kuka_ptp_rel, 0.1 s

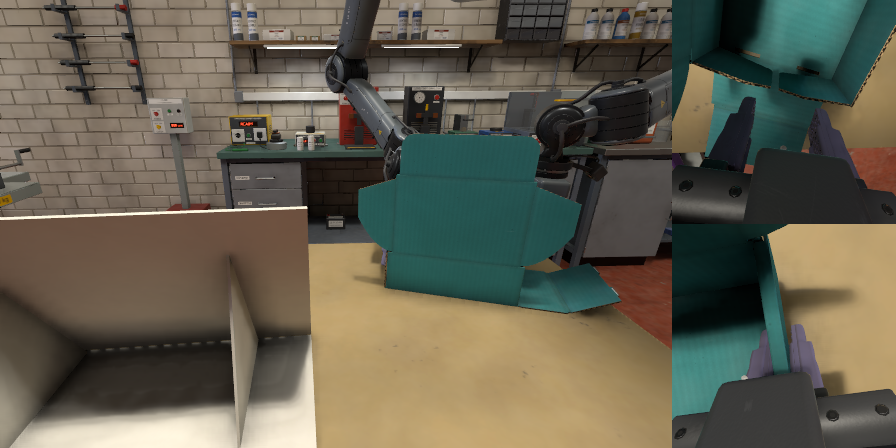R joints -21 26 -51 93 33 -35 23, 239 -154 28, 51 1 -86, 12 -99 5, 15. L joints -14 24 -39 108 -49 -76 15, 188 100 102, -1 -3 -100, -98 -22 2, 52. Torso joints 730. Base. Camera 892 -5 364, -86 -36 -36, -39 92 -1

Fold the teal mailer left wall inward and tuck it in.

R: PTP_REL {A1 -0.03, A2 0.07, A3 0.02, A4 0.02, A5 -0.03, A6 0.01, A7 0.03}
R: GRIP(12.4)
L: PTP_REL {A1 -4.14, A2 0.69, A3 5.96, A4 1.43, A5 -1.05, A6 5.02, A7 3.96}
L: GRIP(12.9)
